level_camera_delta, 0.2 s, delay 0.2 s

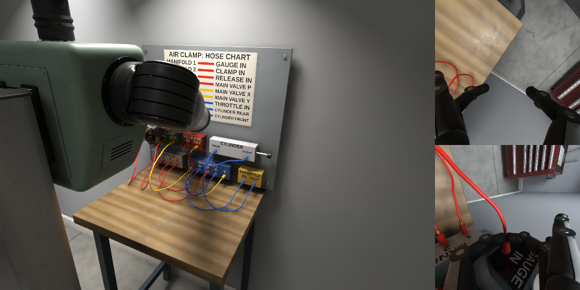R -353 431 1141, -65 67 36, -62 -74 26, 0, tips 0 -12 129, 23 87 142, 0 5 132, -23 78 145. L -518 450 886, 0 100 0, -99 0 -12, 62, tips 0 41 138, 23 -103 129, 0 -39 140, -23 -103 129. Base. Camera 604, 1 37 93, 100 -3 0

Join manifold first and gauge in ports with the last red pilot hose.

R502504499502502500500t500523482i500502499m500469469r500500500 L503501504500500500499t500499500i500500500m500500500r500501500 B501500499
